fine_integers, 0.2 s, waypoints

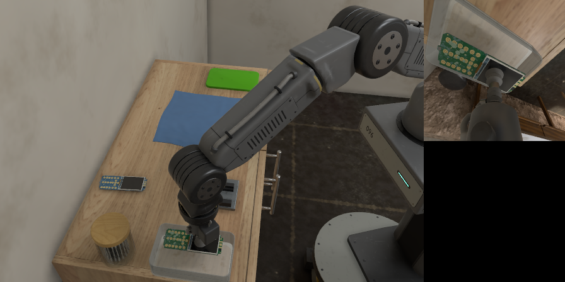R 655 191 72, 0 0 -100, -90 -44 0, 0. Base. Camera 699 586 720, -12 -71 -69, -99 17 0
65549,19143,7155,26642,-16645,-50,0,0,0,0

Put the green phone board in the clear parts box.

65552,19152,4836,26642,-16643,-47,0,70,-20,2
